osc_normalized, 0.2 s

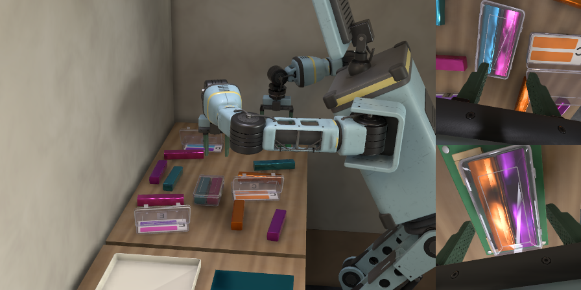R 468 -450 65, -1 0 -100, -99 -16 1, 102. L 546 115 159, -1 1 -100, -99 -17 1, 55. Base. Camera -27 1970 950, 27 -89 -37, -96 -29 0

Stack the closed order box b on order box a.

[0.045, 0.122, 0.224, 0.000, 0.000, 0.000, -0.85, 0.000, 0.000, 0.000, 0.000, 0.000, 0.000, 0.01, 0.000, 0.000, 0.000]
